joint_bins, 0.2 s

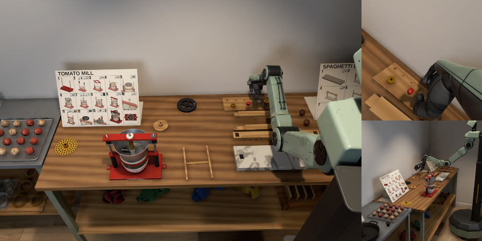R joints -5 40 69 3 -73 -5, 819 92 899, -1 0 -100, 98 17 -1, 19, tips 22 30 129, 23 83 130, 8 52 90, -13 48 80. Torso joints 623. Base. Camera -423 375 1948, 70 7 -72, 8 -100 -2

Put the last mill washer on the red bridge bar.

137 142 91 132 150 120 41 128 128 128 128 128 128 128 128 128 128 128 128 128 128 128 128
